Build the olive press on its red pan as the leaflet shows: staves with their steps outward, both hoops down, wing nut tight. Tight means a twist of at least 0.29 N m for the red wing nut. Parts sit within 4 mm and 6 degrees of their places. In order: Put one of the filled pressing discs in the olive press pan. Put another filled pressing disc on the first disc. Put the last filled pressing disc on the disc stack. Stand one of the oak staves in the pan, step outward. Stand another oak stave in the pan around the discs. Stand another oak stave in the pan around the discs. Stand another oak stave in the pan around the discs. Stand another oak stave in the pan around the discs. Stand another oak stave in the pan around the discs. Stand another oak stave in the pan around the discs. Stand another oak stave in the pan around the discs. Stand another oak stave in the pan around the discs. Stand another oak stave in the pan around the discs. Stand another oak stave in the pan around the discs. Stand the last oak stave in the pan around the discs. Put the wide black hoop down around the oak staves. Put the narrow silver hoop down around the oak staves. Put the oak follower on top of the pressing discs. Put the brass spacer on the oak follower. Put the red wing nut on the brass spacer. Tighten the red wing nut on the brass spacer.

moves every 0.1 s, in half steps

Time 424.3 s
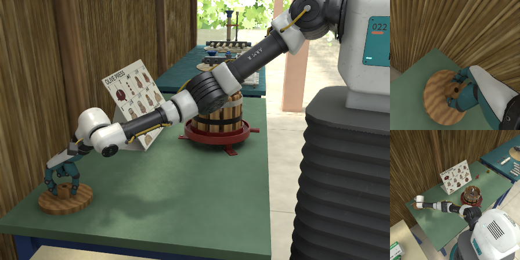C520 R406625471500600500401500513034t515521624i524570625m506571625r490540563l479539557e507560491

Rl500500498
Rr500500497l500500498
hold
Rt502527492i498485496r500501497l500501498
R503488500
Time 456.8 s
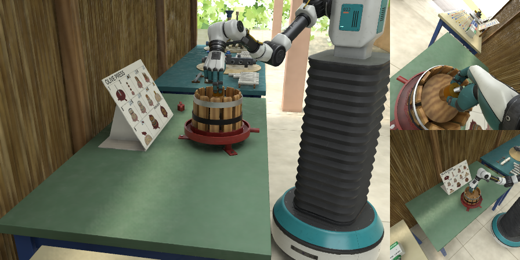C520 R519580583499600500484500401030t516523624i524568625m506569625r489542556l478541551e582558651

Rt500498500i500502500m500502500
Rt500497500i500504500m501504500
R504496501t500492500i500510500m500509500r500499502l500499501
Rt499488500i499514500m500512500r500499504l501499504
Rt499492500i499510500m500509500l501499503
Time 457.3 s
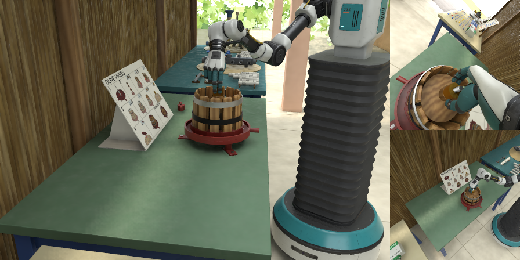C520 R519580583499600500484500401053t516512625i524581626m507580626r490541559l478540553e582558651

Ri500504500m500504500r500499506l501499505
hold
Rr500499505l500500503
Rt500501500r500500502l500500502
Rr500500502
hold
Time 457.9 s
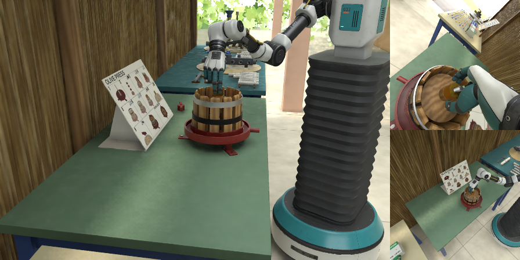C520 R519580583499600500484500401056t515511624i524582626m507582626r490540566l478539559e582558651

Rl501500501
hold
R503494500
R503478500
R503458500
R502428501
R503410503t500502500i500498500m500498500
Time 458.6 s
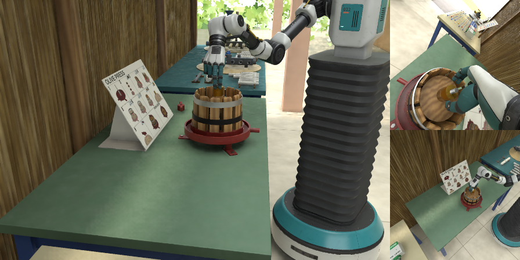C520 R519573583499600500484500401056t515511624i524582626m507582626r490540566l479540559e581556649

R502408504500502500500t500506500m499497500r500500499
R501424508t500502500m500498500r501500500
R495456519500508500500
R489488535500514500500t500498500
R478518557501522498500
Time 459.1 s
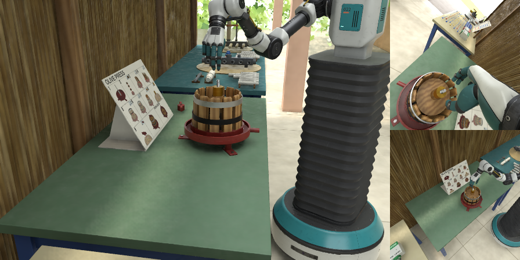C520 R518559587499600500478500402051t515514624i524581626m507580626r491540566l479540559e577551649

R471532575500528500500r499500500
R467544590500534500500
R465548598500538500500
R462550601500538500500
R461550600500538500500
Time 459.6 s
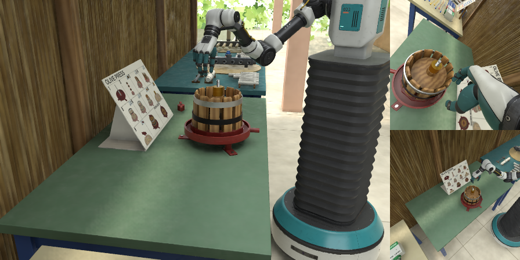C520 R509570609500600500451500413052t515513624i524581626m507580626r490540566l479540559e575562672

R461550600500538500500
R461550600500540500500
R462548601500540500500
R462548601500540500500
R461548600500538500500
